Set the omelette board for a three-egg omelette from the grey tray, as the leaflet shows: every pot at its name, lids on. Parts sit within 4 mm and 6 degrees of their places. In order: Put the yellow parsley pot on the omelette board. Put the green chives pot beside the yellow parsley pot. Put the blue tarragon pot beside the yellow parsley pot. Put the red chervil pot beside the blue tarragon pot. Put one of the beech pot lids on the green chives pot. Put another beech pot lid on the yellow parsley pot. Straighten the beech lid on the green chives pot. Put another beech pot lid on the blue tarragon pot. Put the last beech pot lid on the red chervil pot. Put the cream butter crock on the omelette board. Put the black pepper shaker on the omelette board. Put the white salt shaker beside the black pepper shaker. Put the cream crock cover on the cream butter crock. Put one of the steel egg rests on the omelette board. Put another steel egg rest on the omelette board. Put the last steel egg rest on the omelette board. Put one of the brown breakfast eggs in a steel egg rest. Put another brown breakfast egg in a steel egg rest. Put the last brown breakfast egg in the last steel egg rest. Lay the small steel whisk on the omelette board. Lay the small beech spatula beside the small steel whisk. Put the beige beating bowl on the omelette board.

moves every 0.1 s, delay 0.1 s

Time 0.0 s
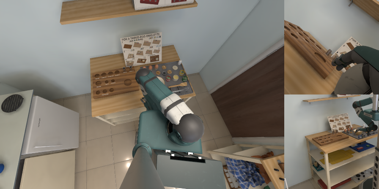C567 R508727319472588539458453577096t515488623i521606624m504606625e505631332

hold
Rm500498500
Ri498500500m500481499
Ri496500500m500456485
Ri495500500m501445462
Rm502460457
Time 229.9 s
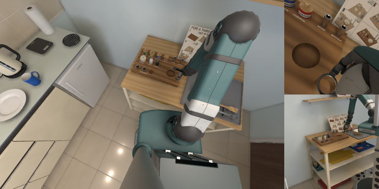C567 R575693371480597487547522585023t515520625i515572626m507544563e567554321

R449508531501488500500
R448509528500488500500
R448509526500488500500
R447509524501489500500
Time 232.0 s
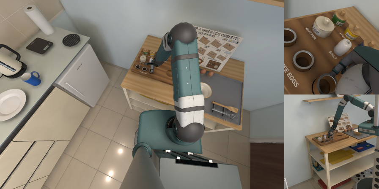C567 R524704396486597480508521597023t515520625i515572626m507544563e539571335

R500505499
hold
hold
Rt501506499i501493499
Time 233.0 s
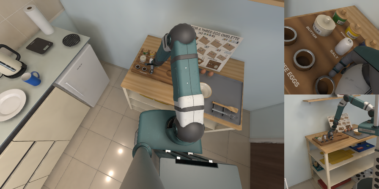C567 R524705396486597480508521597033t515514625i515578626m507544564e539572335

R502488500m500499507
R511480499500503500500m499500505
R523476498501506501500
R539482496502510501500m500501502
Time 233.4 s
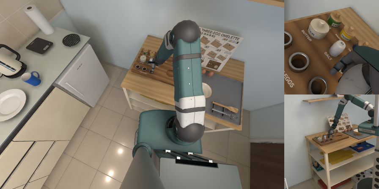C567 R527699396485597481511520597038t515510625i515583626m506543573e540568333

R551491495503514502500
R557496495503515502500
R558497495503515501500
R558497495503515501500
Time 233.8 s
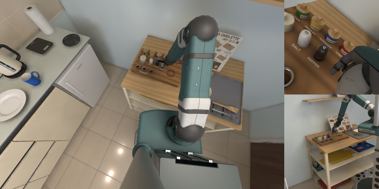C567 R545695395480597488527517595039t515510625i515583626m506544574e550562330

R558497494504516501500
R559496494504515501500
R559496494504515501500
R558496494504515501500
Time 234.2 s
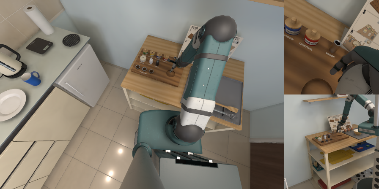C567 R571693393476597500550513586039t515510625i515583626m506544574e562561328

R559497494504515501500
R559497494504514500500
R558497494504514500500
R558497494504514500500
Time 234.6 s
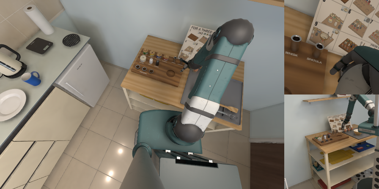C567 R595692391476597511568509573039t515510625i515583626m506544574e574561325

R558497494504514500500
R558497493504513500500
R557496493504513500500
R557496493504513500500
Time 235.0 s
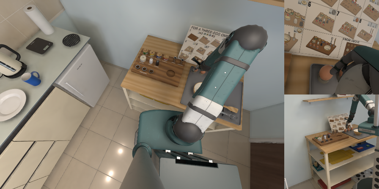C567 R619690390479595521581505558039t515510625i515583626m506544574e584564321

R557497493504512499500
R557497494504511499500
R556498494504511499500
R551503494504510499500
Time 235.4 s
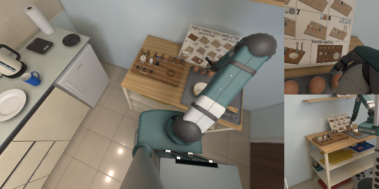C567 R643689388483594529590502544039t515510625i515583626m506544574e594568318

R543508494503508499500
R528512496502505499500
R515513498502503499500
R505508499
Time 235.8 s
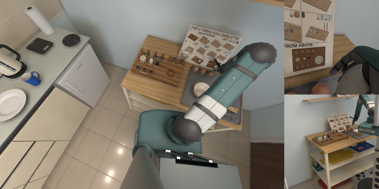C567 R658693387487593535594501534039t515510625i515583626m506544574e602575317

hold
R501500499500500500500
hold
hold
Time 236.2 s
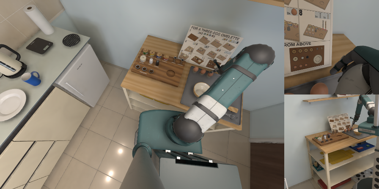C567 R660694387487593535594500534039t515510625i515583626m506544574e603577317

R501504501
R502510502
R503517504
R504523505
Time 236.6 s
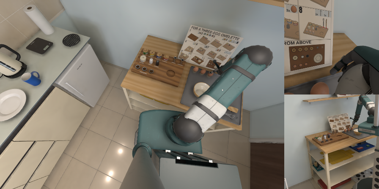C567 R660697388487593535594500534039t515510625i515583626m506544574e603579318

R503523504
R502519502
R501514501
R500510500
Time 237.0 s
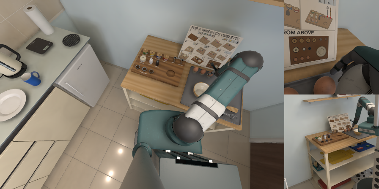C567 R661706389487593535594500534039t515510625i515583626m506544574e605587320

hold
hold
hold
hold
Rt500504500i500496500
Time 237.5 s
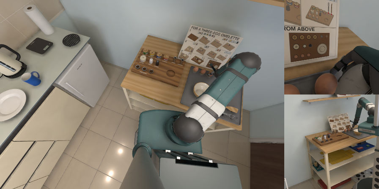C567 R661708389487593535594500534038t515510625i515583626m506544574e606589320

hold
Ri500496500
Rt500503500i500495500
Rt500503500i500495500
Rt500504500i500494500
